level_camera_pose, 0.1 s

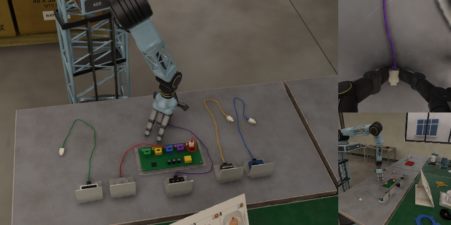R 48 1547 1358, -2 100 1, -49 0 -87, 15, tips 0 -22 174, 30 107 171, 0 17 176, -30 107 171. Camera 1569, 3 74 67, 100 -4 0
R512887589498600501451500413015t500500500i500500500m500500500r500500500

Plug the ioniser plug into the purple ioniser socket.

R512886589498600501451500413000t500504499i500495503m500493498r500498501
